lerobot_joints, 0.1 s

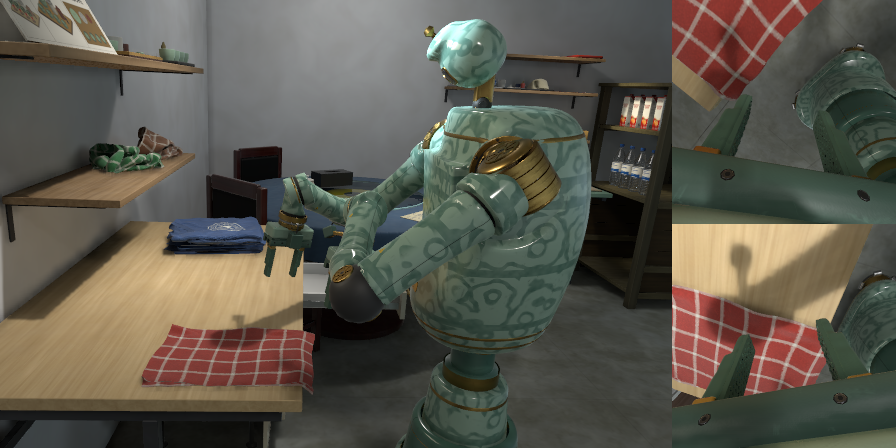R joints 40 28 -43 110 90 -136 -19, 451 -166 946, 19 1 -98, -85 -49 -17, 60. L joints 56 13 -82 121 99 -139 91, 302 1 944, 18 0 -98, -85 -51 -15, 60. Torso joints 391. Base. Camera 359 1036 1397, -3 -97 -26, -100 2 5
{"right_j1.pos": 40.3, "right_j2.pos": 27.9, "right_j3.pos": -43.0, "right_j4.pos": 110.3, "right_j5.pos": 90.1, "right_j6.pos": -135.8, "right_j7.pos": -19.0, "right_grip.pos": 54, "left_j1.pos": 56.2, "left_j2.pos": 12.6, "left_j3.pos": -82.3, "left_j4.pos": 121.2, "left_j5.pos": 98.6, "left_j6.pos": -138.9, "left_j7.pos": 91.2, "left_grip.pos": 54, "t1.pos": 390.7, "forward.pos": 0.0, "left.pos": 0.0, "turn_left.pos": 0.0}

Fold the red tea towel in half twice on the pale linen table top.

{"right_j1.pos": 40.5, "right_j2.pos": 27.7, "right_j3.pos": -43.1, "right_j4.pos": 109.9, "right_j5.pos": 90.1, "right_j6.pos": -135.8, "right_j7.pos": -19.1, "right_grip.pos": 54, "left_j1.pos": 56.0, "left_j2.pos": 12.8, "left_j3.pos": -81.9, "left_j4.pos": 121.0, "left_j5.pos": 98.4, "left_j6.pos": -138.7, "left_j7.pos": 90.6, "left_grip.pos": 54, "t1.pos": 390.6, "forward.pos": -18.7, "left.pos": -7.4, "turn_left.pos": -0.1}
